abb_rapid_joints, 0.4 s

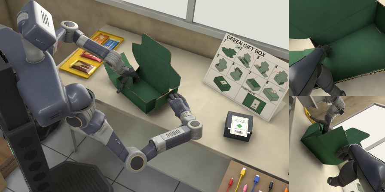R joints 51 47 -52 57 114 -81 -112, 571 -213 75, 45 56 -69, -7 80 60, 66, tips 15 6 125, 21 87 125, 4 87 125, -12 88 122, -28 90 109. L joints 30 77 -99 98 51 -76 91, 482 66 31, -19 -17 -97, -94 -25 23, 96, tips 15 37 106, 21 -129 107, 4 -129 108, -16 -131 105, -31 -125 83. Torso joints 512. Base. Camera -227 -1014 1263, 43 56 -71, 81 -59 2
T_ROB_R: MoveAbsJ [50.7,47.0,-51.8,56.8,113.8,-80.7,-111.9], vmax, fine, tool0;
T_ROB_R: g_MoveTo 66.4;
T_ROB_R: Set_thumb [15.0,6.0,124.7];
T_ROB_R: Set_index [21.1,87.4,125.3];
T_ROB_R: Set_middle [3.8,87.2,125.3];
T_ROB_R: Set_ring [-12.4,88.2,121.8];
T_ROB_R: Set_little [-27.5,90.0,109.0];
T_ROB_L: MoveAbsJ [30.1,76.6,-98.9,97.6,51.4,-76.1,91.4], vmax, fine, tool0;
T_ROB_L: g_MoveTo 96.0;
T_ROB_L: Set_thumb [15.1,36.6,105.9];
T_ROB_L: Set_index [20.9,-129.2,107.2];
T_ROB_L: Set_middle [4.1,-129.4,108.1];
T_ROB_L: Set_ring [-16.3,-130.6,104.6];
T_ROB_L: Set_little [-30.8,-125.3,83.0];
Set_torso [512.0];
Set_base [0.0,0.0,0.0];

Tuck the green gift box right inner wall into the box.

T_ROB_R: MoveAbsJ [48.6,43.1,-52.3,61.2,117.4,-76.1,-109.3], vmax, fine, tool0;
T_ROB_R: g_MoveTo 66.8;
T_ROB_R: Set_thumb [15.1,5.3,124.7];
T_ROB_R: Set_index [21.3,86.9,125.3];
T_ROB_R: Set_middle [3.9,88.2,125.3];
T_ROB_R: Set_ring [-12.5,88.0,121.8];
T_ROB_R: Set_little [-27.6,90.4,109.1];
T_ROB_L: MoveAbsJ [31.2,74.9,-100.0,96.1,50.9,-72.8,89.6], vmax, fine, tool0;
T_ROB_L: Set_thumb [16.1,34.0,108.3];
T_ROB_L: Set_index [20.9,-129.4,107.1];
T_ROB_L: Set_middle [-2.9,-129.4,108.1];
T_ROB_L: Set_ring [8.8,-128.6,101.6];
T_ROB_L: Set_little [-30.7,-125.5,83.2];
Set_torso [510.9];
Set_base [0.0,0.1,0.0];
